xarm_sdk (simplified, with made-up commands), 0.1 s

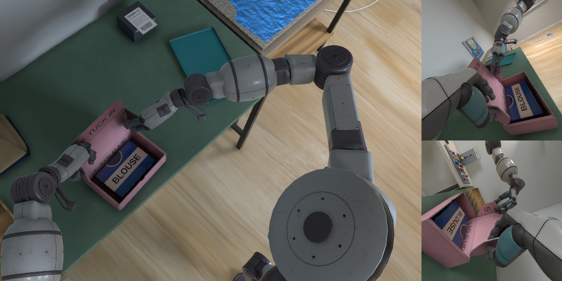R 750 -102 159, 60 29 -74, -1 93 36, 13, tips 22 44 150, 29 75 151, 7 81 153. L 744 130 199, 4 -19 -98, -25 95 -20, 26, tips 20 -36 151, 30 -82 153, 6 -84 153. Base. Camera 266 327 1509, 17 -37 -91, -77 -63 11
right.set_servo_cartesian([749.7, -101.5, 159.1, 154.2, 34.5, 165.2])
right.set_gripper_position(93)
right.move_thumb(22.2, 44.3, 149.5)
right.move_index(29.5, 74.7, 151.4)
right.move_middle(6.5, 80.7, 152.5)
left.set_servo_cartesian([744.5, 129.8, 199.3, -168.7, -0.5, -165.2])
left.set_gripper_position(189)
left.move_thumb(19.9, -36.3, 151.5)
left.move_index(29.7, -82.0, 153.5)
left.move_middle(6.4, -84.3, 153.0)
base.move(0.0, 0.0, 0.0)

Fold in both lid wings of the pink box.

right.set_servo_cartesian([742.4, -94.9, 157.5, 154.0, 41.7, 165.6])
right.set_gripper_position(0)
right.move_thumb(23.7, 57.5, 146.4)
right.move_index(29.5, 68.7, 150.1)
right.move_middle(6.5, 75.2, 151.6)
left.set_servo_cartesian([741.0, 122.1, 198.2, -168.3, -0.5, -163.8])
left.set_gripper_position(272)
left.move_thumb(21.4, -27.8, 154.0)
left.move_index(29.7, -86.4, 154.5)
left.move_middle(5.4, -87.2, 154.6)
base.move(0.0, -0.1, 0.0)
